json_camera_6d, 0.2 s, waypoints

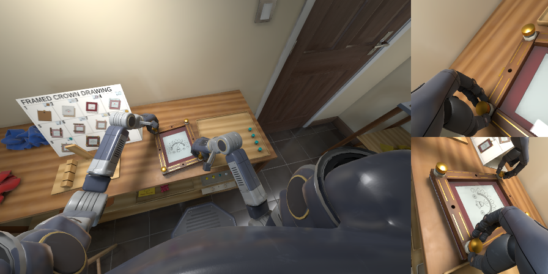R -24 92 665, 0 54 84, -85 -44 28, 25, tips 15 27 124, 24 67 125, 6 67 125, -9 40 59, -22 39 54. L -280 -42 752, 0 54 84, -15 83 -54, 17, tips 15 -30 125, 24 -62 125, 6 -63 125, -9 -40 61, -21 -40 55. Base. Head -13 57. Camera 1467, 0 -54 -84
{"right": {"position": [-0.024, 0.092, 0.665], "rotation": [-0.522, 0.719, -0.460, -0.853, -0.438, 0.284], "gripper": 0.025, "thumb": [0.015, 0.027, 0.124], "index": [0.024, 0.067, 0.125], "middle": [0.006, 0.067, 0.125], "ring": [-0.009, 0.040, 0.059], "little": [-0.022, 0.039, 0.054]}, "left": {"position": [-0.280, -0.042, 0.752], "rotation": [0.989, 0.126, -0.080, -0.149, 0.831, -0.536], "gripper": 0.017, "thumb": [0.015, -0.030, 0.125], "index": [0.024, -0.062, 0.125], "middle": [0.006, -0.063, 0.125], "ring": [-0.009, -0.040, 0.061], "little": [-0.021, -0.040, 0.055]}, "base": [0.000, 0.000, 0.000], "head": [-0.227, 1.000]}

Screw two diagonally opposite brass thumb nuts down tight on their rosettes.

{"right": {"position": [-0.023, 0.092, 0.664], "rotation": [-0.112, 0.837, -0.536, -0.994, -0.093, 0.063], "gripper": 0.025, "thumb": [0.015, 0.027, 0.124], "index": [0.023, 0.068, 0.125], "middle": [0.006, 0.067, 0.125], "ring": [-0.010, 0.041, 0.064], "little": [-0.022, 0.040, 0.056]}, "left": {"position": [-0.281, -0.041, 0.753], "rotation": [0.838, 0.459, -0.295, -0.546, 0.703, -0.456], "gripper": 0.002, "thumb": [0.015, -0.042, 0.122], "index": [0.023, -0.056, 0.123], "middle": [0.005, -0.058, 0.123], "ring": [-0.009, -0.040, 0.059], "little": [-0.021, -0.040, 0.053]}, "base": [0.000, 0.000, 0.000], "head": [-0.225, 0.999]}
